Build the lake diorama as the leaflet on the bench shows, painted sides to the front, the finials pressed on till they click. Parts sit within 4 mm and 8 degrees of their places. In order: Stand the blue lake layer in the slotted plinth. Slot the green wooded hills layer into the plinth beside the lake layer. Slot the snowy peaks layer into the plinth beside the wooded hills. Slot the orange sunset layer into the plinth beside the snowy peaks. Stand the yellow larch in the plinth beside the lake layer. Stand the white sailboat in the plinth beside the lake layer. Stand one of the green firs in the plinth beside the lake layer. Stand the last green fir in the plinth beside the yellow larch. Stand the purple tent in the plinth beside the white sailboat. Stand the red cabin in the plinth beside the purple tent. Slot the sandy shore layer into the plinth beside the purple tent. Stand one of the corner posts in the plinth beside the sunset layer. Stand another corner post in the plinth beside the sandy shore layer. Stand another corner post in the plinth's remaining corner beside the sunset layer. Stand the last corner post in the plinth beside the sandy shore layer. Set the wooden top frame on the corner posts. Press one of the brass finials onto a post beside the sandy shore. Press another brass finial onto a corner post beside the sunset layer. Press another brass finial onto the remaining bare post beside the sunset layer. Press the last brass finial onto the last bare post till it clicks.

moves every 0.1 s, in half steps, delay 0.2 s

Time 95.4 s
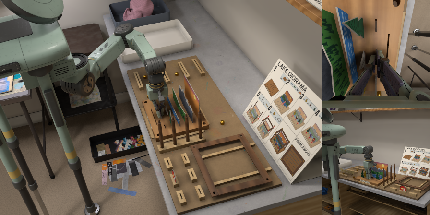C539 R481764574500600500403500476002e446710657

R500478500
R500458500
R502440499
R502432493500500500512
R504436470
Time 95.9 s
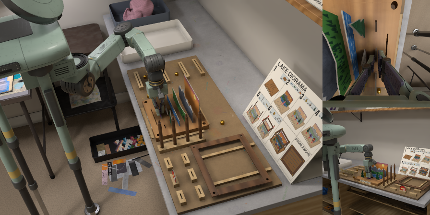C539 R481759574500600500403500476008e445708657

R508448448
R510450428501500502500
R510448417
R511446414
R511446414
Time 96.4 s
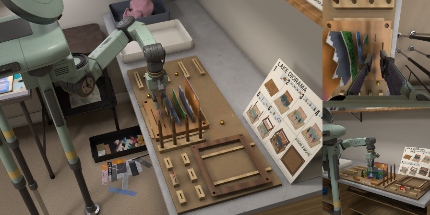C539 R482743564500600500403500476020e454696648

R512448413
R512450410
R511462406
R513478402
R515498400
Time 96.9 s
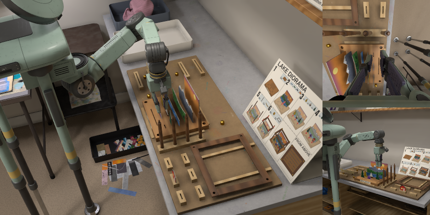C539 R486728539500600501403500476020e467684626

R513514402e535504412
R511532406
R511546409
R512552413
R512554413
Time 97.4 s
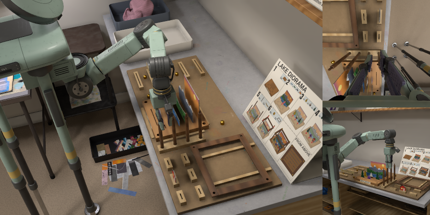C539 R489728512499600501403500476020e477681600

R513556415
R513554420
R509556440
R506554464
R503544482
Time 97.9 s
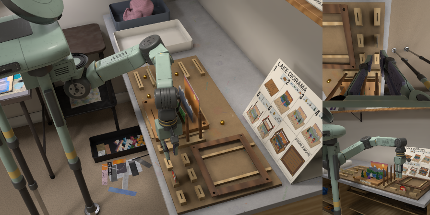C539 R492743488499600501403500476020e482688577

R502530496
R500516500
hold
hold
hold
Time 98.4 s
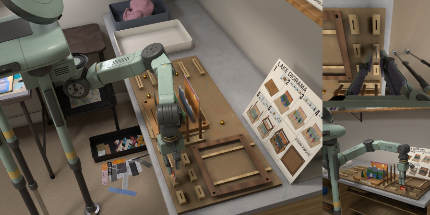C539 R493752483500600500403500476020e483693572

R501518502
R501536502
R500546500
R499548498
R500538500
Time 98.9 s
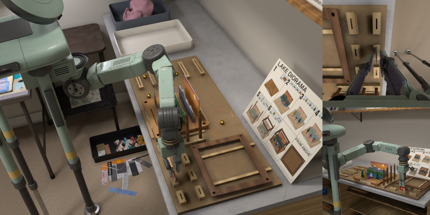C539 R493758483500600500403500476020e484695573

R500524500
R500512500
hold
hold
R500500500498500501480
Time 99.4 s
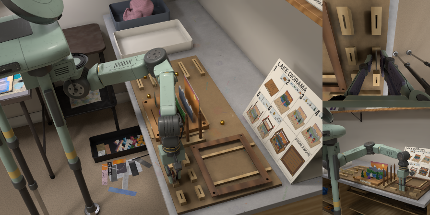C539 R493765483500600500403500476020e485699573

hold
hold
hold
hold
hold
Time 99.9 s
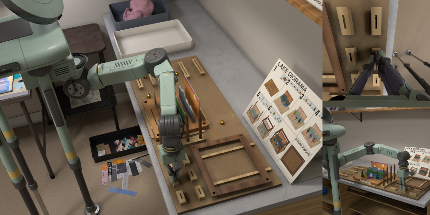C539 R493765483499600500403499476003e485699573

hold
hold
hold
R500494500
R500488500
R500480500
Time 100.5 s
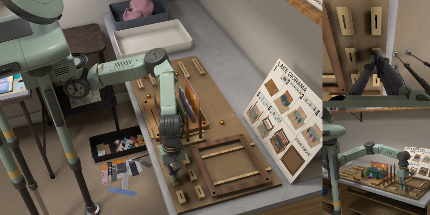C539 R493765483499600500403499476002e485699573

R501478502
R500484500
R500494500
hold
hold
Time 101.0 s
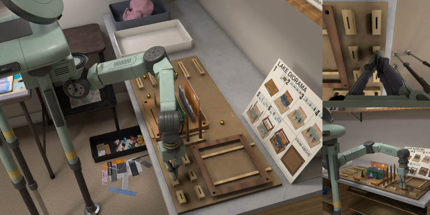C539 R493761483499600500403499476002e484697573

R500478503
R498456507
R498444528
R495440552
R495436571
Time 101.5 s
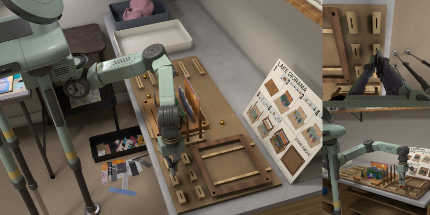C539 R493754484500600499403499476002e484695574

R493436577
R491432582
R491430582
R491430582
R492434586
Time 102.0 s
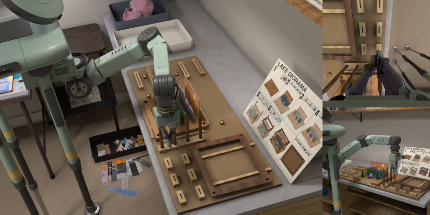C539 R491736504500600499403500476002e480685592

R492450592
R491474597
R491510597
R492542589
R493564577
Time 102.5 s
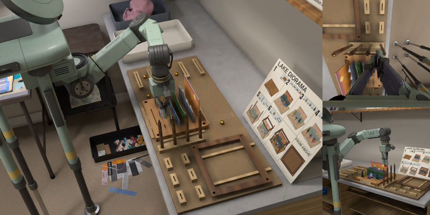C539 R489724529500600499403500476002e471680614

R493578569e479550568
R494584566e478554564
R494582561e474550559
R494572545e478540542
R497560527502500499500e488532526
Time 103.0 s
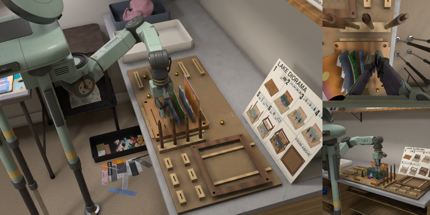C539 R487744550499600499403499476002e464692635

R499546514
R500530506
R498516501
R500504500
hold
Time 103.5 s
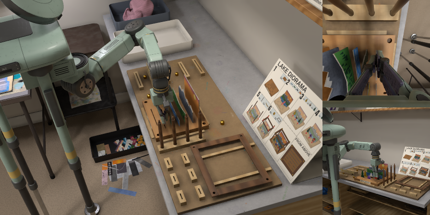C539 R486757555500600500403500476002e461700642

hold
R503510500
R503522500
R502520499
R500512500
R496506498
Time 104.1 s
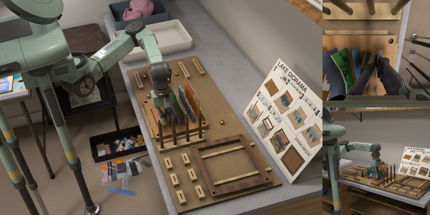C539 R486759555500600500403500476002e461701642

R493504498
R497508500
R501510502
R503514500
R503514500
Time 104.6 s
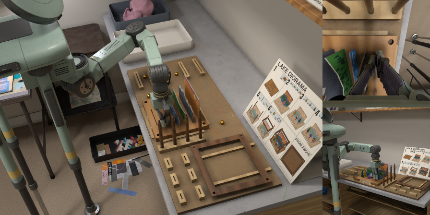C539 R486761555500600500403500476002e462702642

R500508500
hold
hold
hold
R500500500500500500510
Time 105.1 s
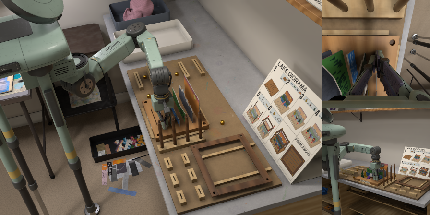C539 R486764555500600500403500476002e462703642

R500500500500500500503
R500488500
R500466500
R501444502
R500424500
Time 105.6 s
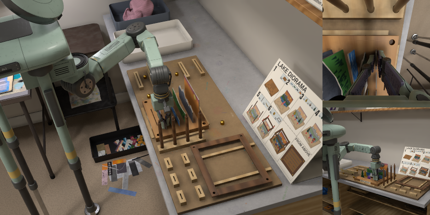C539 R486762555500600500403500476008e462703642

R499418511500500500512
R495424531
R490442556
R488468579
R487486595
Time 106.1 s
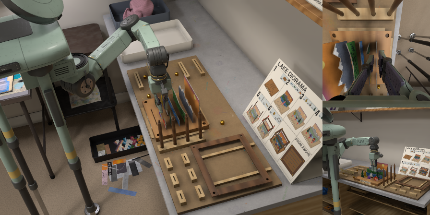C539 R485742560501600500403501476015e457694644

R484496604e406502562
R484500604e401498556
R484502607e394496549
R484506604e396498539
R484508607e402512534
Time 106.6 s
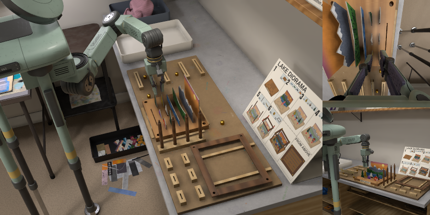C539 R481739587501600499403500476020e435695660

R484512604e405506524
R485518602e405500516
R484522604e414514513
R484524601e421510507
R485526602e423498500
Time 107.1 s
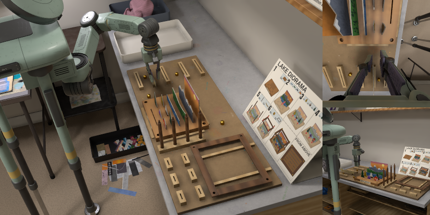C539 R476742616500600499403500476020e407697668

R485524602e433508499
R484524598
R484528601
R488534584
R491544558
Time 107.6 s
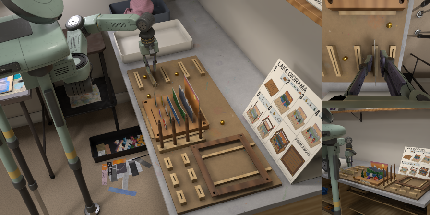C539 R472749644500600499403500476020e387701669

R495546531
R499534511
R501522502
hold
hold
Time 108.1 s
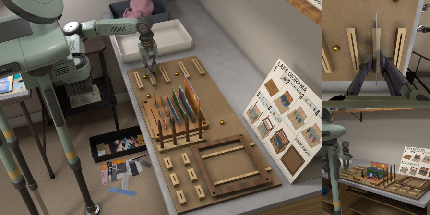C539 R470760655500600500403500476020e381708669

hold
R499514498
R499526498
R500526500
R500520500500498500500
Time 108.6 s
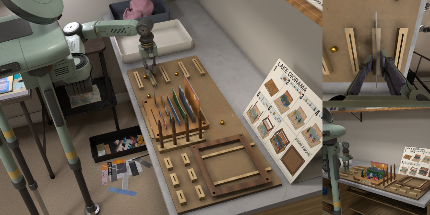C539 R470762655500600500403500476020e381709669

R500512500
hold
hold
R500500500500500500480
hold
hold
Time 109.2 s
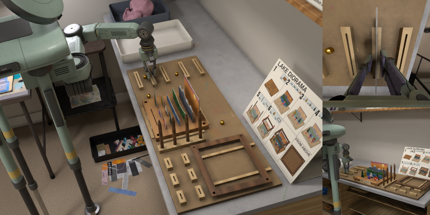C539 R470766655500600500403500475020e381711670

hold
hold
hold
hold
hold
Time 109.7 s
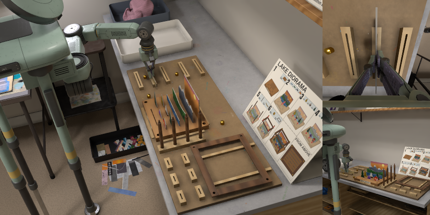C539 R470766655500600500403500475003e381711670

R500498500
R500494500
R500488500
R500482500
R500478500
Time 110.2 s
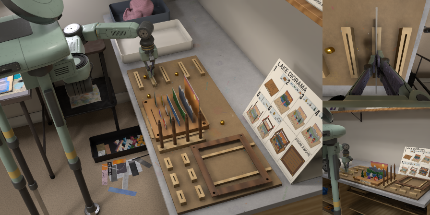C539 R470765655500600500403500475002e381711670

R500484500
hold
hold
hold
R502480499
R500462494
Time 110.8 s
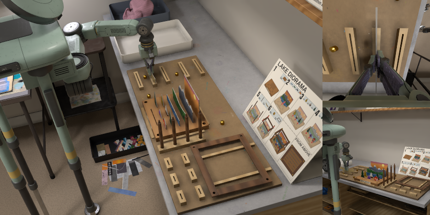C539 R470761655500600500403500475002e381709669

R502460475
R502466451
R504466428498500501500
R504464415
R503462405497502500500
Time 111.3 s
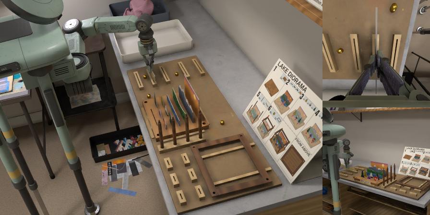C539 R470753649500600500403500475002e383704669

R503462405
R504462407496500501500
R506464405494500500500
R506470403
R505478401
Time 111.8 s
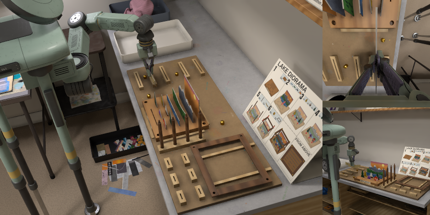C539 R471743624500600499403500475002e393695668

R503490400496500501500
R505502398494500500500
R505516401e585504488
R506528405496500498500e590516485
R507542410
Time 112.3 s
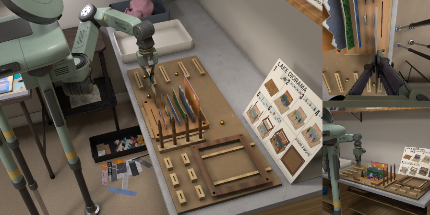C539 R473738597500600497403500476002e410686664

R505550420e581514478
R502554441497500500500e569540488
R501552465e546540495
R501540483e523520496
R500526494499500498500e506510500
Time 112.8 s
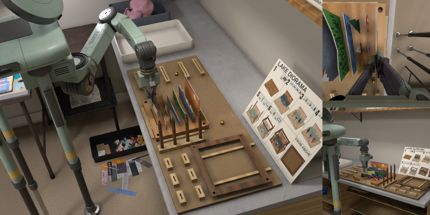C539 R474750575501600495403499476002e433691659

R499514498
hold
hold
hold
R501512502
